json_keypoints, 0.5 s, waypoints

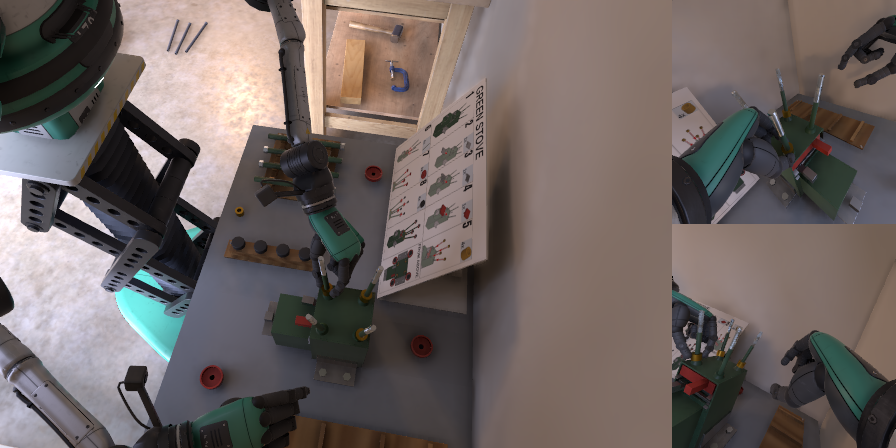R 444 -367 230, 59 49 -64, 68 14 72, 20, tips 15 23 124, 15 71 125, 7 43 74, -10 40 66, -21 39 60. L 463 -175 178, -7 -48 -87, -85 48 -19, 6, tips 15 -33 124, 16 -63 125, 7 -45 63, -10 -43 56, -22 -42 51. Base. Camera 511 -445 883, -7 49 -87, 99 17 2
{"right": {"points": [373.6, -426.2, 306.9, 430.5, -369.7, 215.4, 457.3, -364.1, 244.1], "thumb": [14.9, 22.6, 124.5], "index": [14.9, 71.1, 125.0], "middle": [6.5, 43.4, 74.1], "ring": [-9.8, 39.7, 66.1], "little": [-21.1, 38.9, 59.7]}, "left": {"points": [471.7, -117.1, 283.1, 451.7, -168.3, 175.6, 473.8, -180.8, 180.6], "thumb": [15.3, -33.3, 124.1], "index": [15.6, -63.1, 125.3], "middle": [6.9, -45.1, 62.6], "ring": [-10.2, -42.9, 55.9], "little": [-22.3, -42.3, 50.7]}, "base": [0.0, 0.0, 0.000]}

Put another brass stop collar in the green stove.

{"right": {"points": [373.4, -426.0, 307.1, 430.2, -369.6, 215.5, 457.1, -363.9, 244.3], "thumb": [14.8, 22.7, 124.5], "index": [14.8, 70.8, 125.0], "middle": [6.5, 43.5, 74.3], "ring": [-9.8, 39.8, 66.1], "little": [-20.9, 38.8, 59.8]}, "left": {"points": [471.3, -116.9, 283.2, 450.3, -167.4, 175.5, 474.4, -181.1, 180.9], "thumb": [15.8, -31.2, 124.4], "index": [16.0, -65.4, 125.6], "middle": [6.9, -45.2, 62.6], "ring": [-10.3, -43.0, 55.8], "little": [-21.9, -42.3, 50.6]}, "base": [0.0, 0.2, 0.000]}
